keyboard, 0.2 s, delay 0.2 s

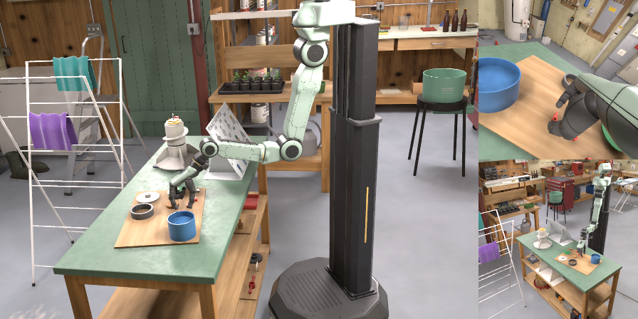R -297 930 1745, -1 98 -21, -100 -2 -5, 21, tips 20 28 149, 20 84 150, 8 52 89, -13 48 80. Base. Camera 982, -3 39 92, 100 7 0

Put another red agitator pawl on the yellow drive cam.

-
